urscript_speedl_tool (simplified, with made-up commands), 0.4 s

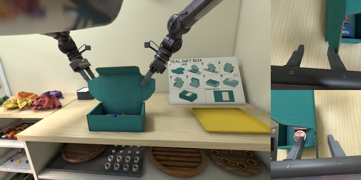R 35 122 600, -61 79 8, 11 -1 99, 53. L -244 115 682, 49 87 -5, -12 1 -99, 53. Base. Camera 304, -1 26 97, 100 5 0

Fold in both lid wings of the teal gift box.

right: speedl(in_tool([0.041, 0.002, 0.035, 0.02, 0.07, 0.01]), a=5)
right: rq_move(133)
left: speedl(in_tool([-0.003, -0.003, 0.001, 0.00, 0.00, 0.00]), a=5)
left: rq_move(132)
set_base([0.000, 0.000, 0.000])
